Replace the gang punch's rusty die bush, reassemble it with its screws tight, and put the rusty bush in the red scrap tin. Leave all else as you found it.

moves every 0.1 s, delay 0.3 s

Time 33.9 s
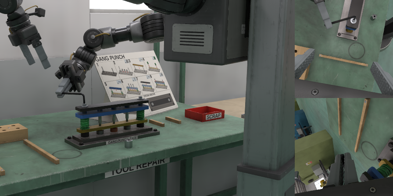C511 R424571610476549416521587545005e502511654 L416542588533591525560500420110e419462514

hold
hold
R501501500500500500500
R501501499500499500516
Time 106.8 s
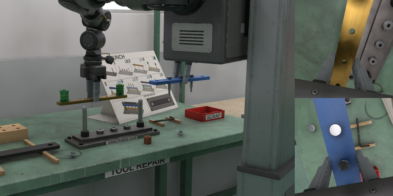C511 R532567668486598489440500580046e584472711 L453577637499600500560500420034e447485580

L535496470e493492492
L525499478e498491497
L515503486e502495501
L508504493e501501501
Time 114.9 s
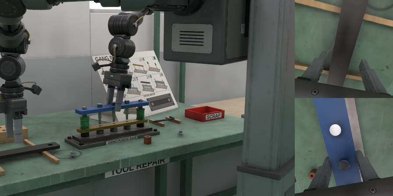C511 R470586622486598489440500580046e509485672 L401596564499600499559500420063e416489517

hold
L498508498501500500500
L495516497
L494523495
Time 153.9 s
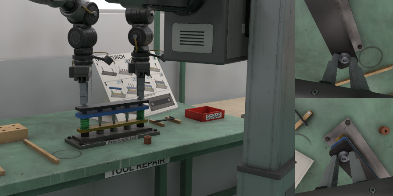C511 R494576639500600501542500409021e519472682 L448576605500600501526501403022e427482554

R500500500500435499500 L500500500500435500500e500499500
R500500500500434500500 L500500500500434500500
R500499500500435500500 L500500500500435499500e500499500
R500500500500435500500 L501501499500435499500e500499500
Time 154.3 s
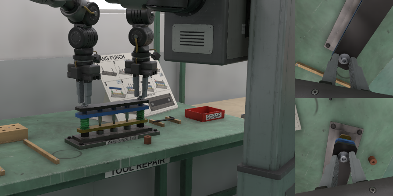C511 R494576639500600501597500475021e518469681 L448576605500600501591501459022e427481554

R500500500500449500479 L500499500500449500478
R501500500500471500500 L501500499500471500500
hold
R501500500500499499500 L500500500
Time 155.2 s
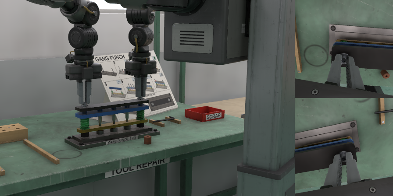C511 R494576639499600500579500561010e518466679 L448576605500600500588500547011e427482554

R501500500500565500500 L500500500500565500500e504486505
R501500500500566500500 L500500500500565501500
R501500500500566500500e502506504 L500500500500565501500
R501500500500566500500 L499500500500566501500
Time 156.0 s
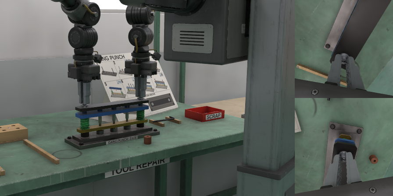C511 R494576639500600501573501432010e519471682 L448576605500600500560500420011e429474557

R501500500500565500500 L500500500501565501500
R501500500500566500500e503507504 L500500500500564500500e503495503
R501500500500566500500 L500500500500565500500
R501500500500566500500 L500500500500565500500e501499501
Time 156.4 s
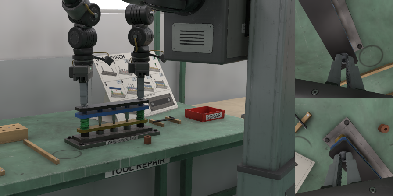C511 R494576639500600500494500400010e520474683 L448576605500600500476500403011e431469559

R501500500500566500500 L500500500500566500500
R501500500500565500500 L500500500500565500500e498502498
R501500500500565500500 L500500500501565500500
R501500500500566500500e502505502 L500500500501565500500e498503498
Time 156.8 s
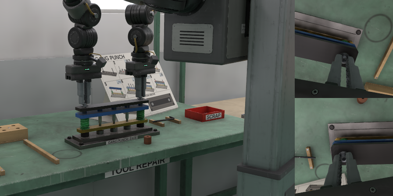C511 R494576639500600500418500443010e521477685 L448576605500600500410500457010e432467560

R501500500500566500500 L500500500500566500500
R501500500500565500500 L500500500500565500500e498503498
R501500500500565500500 L500500500500565500500
R501500500500565500500 L499500500500565500500e498503498
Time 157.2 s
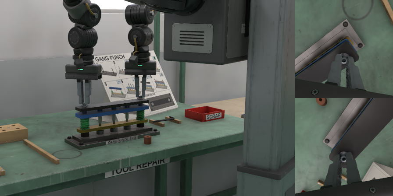C511 R494576639500600500404500528010e522480686 L448576605500600500410500543010e432467560

R501500500500565500500 L499500500500565500500
R501500500500552500500e501502502 L499500500501552500500
R501500500500528500500 L499500500501528501500
hold
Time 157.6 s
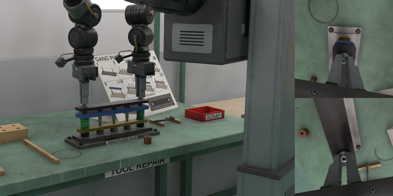C511 R494576639500600500461500592010e522483687 L448576605500600500477501597010e432468560

hold
L499500500500500500500
hold
hold
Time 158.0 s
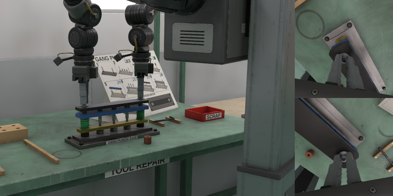C511 R494576639499600500496500600010e522483687 L448576605500600500513500599010e433466560

R501500500500500500511 L499500500500499500511
hold
hold
hold
R500500500500495500500 L501500500500496501500
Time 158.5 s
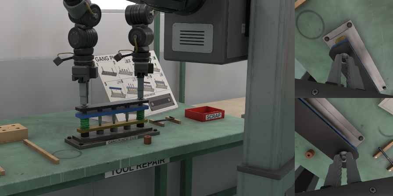C511 R494576639499600500496500600016e522483687 L448576605500600500513500599012e432466560

R500500500500475500500 L501500500500475500500
R500500500500452500500 L501500500500452500500
R500500500500439499500 L500500500500438500500
R499500499500436499500e497493497 L500500500500436500500
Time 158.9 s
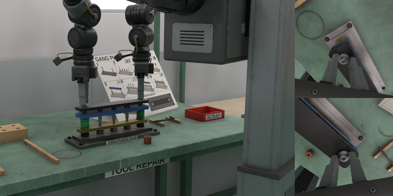C511 R494576639499600500491500600021e522483687 L448576605500600500508500600021e432467560

R499499499500435500500 L500500500500435500500
R500499500500434500500e498489498 L500500500500435500500
R501499500500434500500 L500500500500435500500
R500500500500435500500 L500500500500435500500
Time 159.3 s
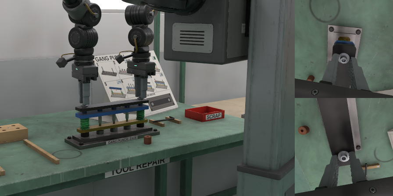C511 R494577639500600500422501562021e522481686 L448576605500600500433500574021e430473557

R500500500500436500500e499493499 L500500499500435500500
R500500500500435500500 L500500499499435500500
R501500500500434500500 L500500500499434500500
R500500500500434500500e498491497 L500500500500435500500e497510497
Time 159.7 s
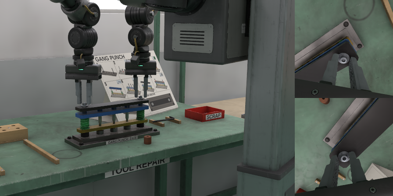C511 R494576639500600500402500478021e521478685 L448576605500600500400500495021e428478555

R500499500500435500500 L500500500500435500500e499499499
R500499500500435500500 L501500500500435500500
R500500499500436500500 L501500500500435500500e501497501
R500501500500436500500 L501501500500436500500e500499500
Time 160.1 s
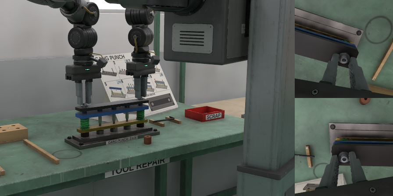C511 R494576640500600500456501410021e520474683 L447576605500600500441500419021e427482554

R500500500500435500500 L499499500500435500500
R500499501500434500500 L500499500500434500500e500500500
R500500500500435500500e499492497 L500501499500435500500
R500499500500434499500 L500500500500435500500e501498501
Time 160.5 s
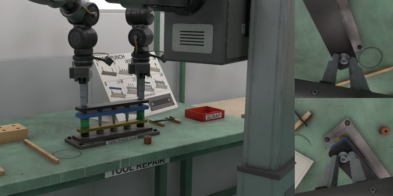C511 R494576639500600501541501409021e519472682 L448576605500600500525500403021e427482554

R500499500500435499500 L500499500500435499500e501497501
R500500500500435500500 L500499500500435500500e501496502
R500500500499436500500 L500499500500435500500e501497501
R501501500500439500479 L501502500500439500479
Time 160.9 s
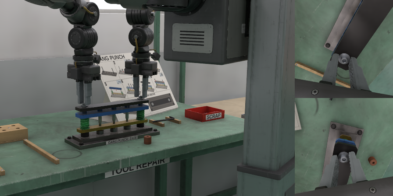C511 R494576639500600501597500475021e518469680 L447576605500600501591500459021e427482554

R500500500500460500500 L500500500500460499500
R500498500500482500500 L500498500500482499500
hold
hold
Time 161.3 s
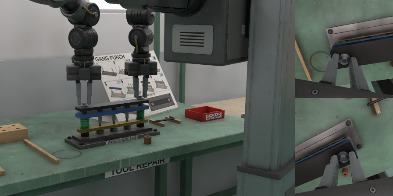C511 R494576640499600500583500555021e518467679 L448576605499600500592500540011e427483554

hold
R501500500500504500500 L500499500500504500500
R501500500500525500500e499501500 L500499500500525500500e501492504
R501500500500548500500 L500499500500548500500
R501500500500562500500 L500499500500562500500
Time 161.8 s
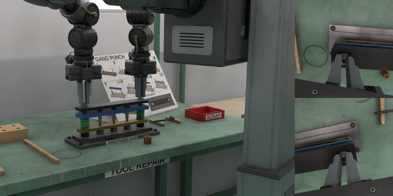C511 R494576639499600500579501561010e518467679 L448576605500600500588500547010e427483554

R501500500500566500500 L500499500500565501500e504486505
R501500500500567500500 L500499500500566501500
R501500500500567500500e502506504 L499499500500566500500
R500500500500565500500 L499499500500565500500
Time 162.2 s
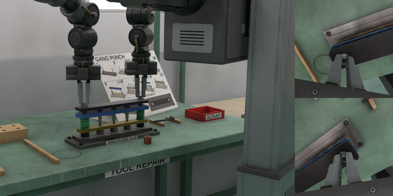C511 R494576640499600501600501503010e518469681 L448576605500600500599500486010e428478555

R500500500500565500500 L499499500501565501500e506484506
R500500500500565500500 L499499500501565501500
R500500500500565500500e503506505 L499499500500565501500
R500500500500565500500 L499499500500565501500
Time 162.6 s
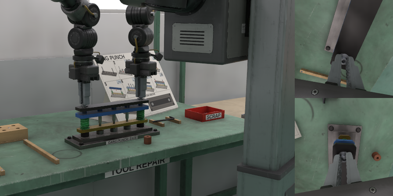C511 R494576639500600501565500424010e519472682 L448576605501600500551499414010e429473557

R500500500500564500500 L499499500501565500500
R500500500500565500500e502506503 L499499501501565500500e502494501
R500500500500565500500 L499499501500565500500e500500500
R500500501500565500500 L499499501501565500500
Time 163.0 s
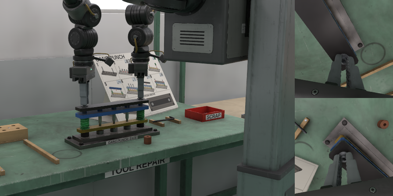C511 R494576639501600500481500402010e520475684 L448576605500600500466500406010e432468559

R500500501500565500500 L499499501501566500500e501498501
R500500501500566500500 L499499501501566500500e500499500
R500500501501566500500 L499499501501566500500e500500500
R500500501501565500500 L500499501501565500500e500502500
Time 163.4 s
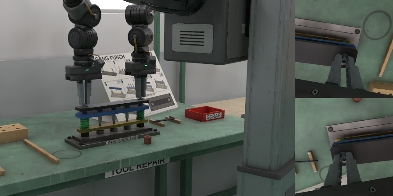C511 R494576639500600499413500452010e521478685 L448577605501600500406501467010e432468560

R501500501500565500500 L500499501501566500500
R501500501500566500500e502506502 L500499501501566500500e500501500
R501500501500565500500 L500499501500565500500e500500500
R501500501500565499500 L500499501500565500500e498503498
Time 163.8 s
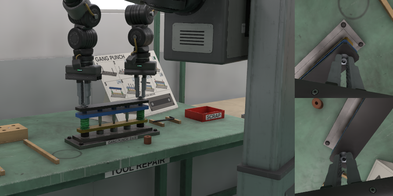C511 R494576639500600500407500538010e522481686 L448577605500600499415500553010e432468560

R501500501500560500500 L500499501501560500500
R501500500500541500500 L501499501501541500500
R501500500500518500500 L501499500500518500500
hold
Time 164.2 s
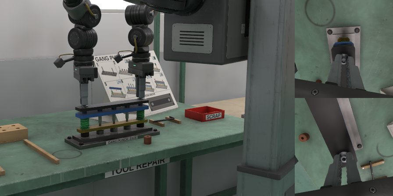C511 R494576639500600500470500595010e522483687 L447577605500600499487501599010e432468560

hold
hold
hold
hold
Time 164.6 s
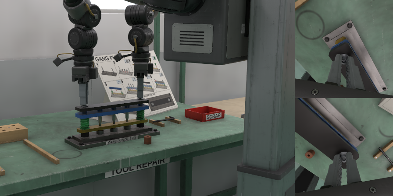C511 R494577639499600500496500600010e523484687 L447577605500600500513500599010e432467560

L502499500
hold
hold
R501500500500500500511 L502499500500500500511
hold
hold
R501500500
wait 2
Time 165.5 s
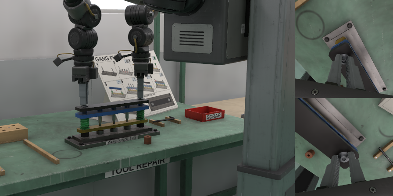C511 R494577639499600500496500600021e523484687 L448576605500600500513500599021e433467560

R500500500500487500500 L499500500500487500500
R500500500500463500500 L500500500500463500500
R500500500500443500500e498492498 L500500500500443500500
R500500500500436500500 L500500499500436500500
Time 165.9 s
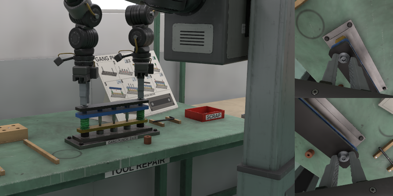C511 R494577639499600500491500600021e523484687 L448576605500600500508500600021e432467560

R500499500500435500500 L500500499500435500500
R500500500500435500500 L500500500500435500500
R500499500500435500500e497491496 L500500500500436500500
R500500500500435500500 L500500500500435500500
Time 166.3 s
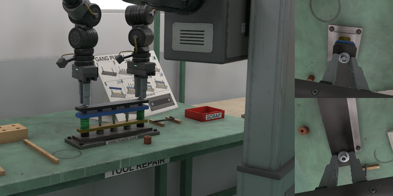C511 R494577639500600499421500561021e522481687 L448576605500600500432500574021e430473557

R500500500500435500500 L500500500499435500500e497512497
R500500499500434500500 L500500500499434500500
R500499500500435500500e497491496 L500500500500435500500
R501500500500435500500 L500500500500435501500
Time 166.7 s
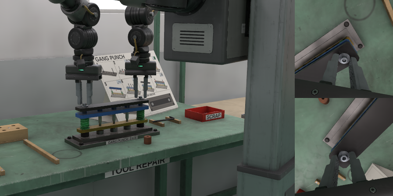C511 R494577639501600500403500478021e521478685 L448576605501600500400501495021e428478555

R500500500500435500500 L500500500500435500500e499504498
R500500500500434500500e498492497 L501500500500434500500e501499502
R500499500500434500500 L501500500500434500500
R500499500500434500500 L501499500500434500500e500499500
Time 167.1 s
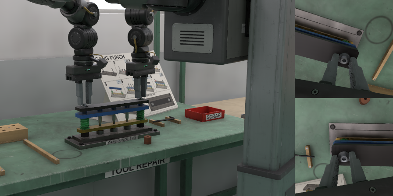C511 R494577639501600500455501411021e520475684 L448576605500600500441500420021e427482554

R500500500499435500500 L500501499500435500500e500499500
R500500500499435500500 L499500500500436500500e501496501
R501500500500435500500e498491496 L500500500499435500500e500499501
R501500499500435500500 L500499500500434500500
